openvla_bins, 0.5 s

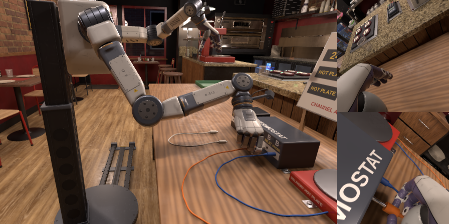R 260 129 641, -2 95 32, 7 32 -95, 2, tips 18 35 106, 18 58 108, 7 45 63, -10 42 56, -22 42 51. L 216 -320 1029, -2 95 32, -93 10 -35, 96, tips 15 12 123, 21 -106 124, 4 -106 125, -13 -107 122, -28 -104 102. Base. Camera 347, 2 -95 -32

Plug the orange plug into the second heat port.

140 128 130 128 128 128 0 128 128 128 128 128 128 128 128 128 128 128 128 128 128 128 128 128 128 128 128 128 255 128 128 128 128 128 128 128 128 128 128 128 128 128 128 128 128 128 128
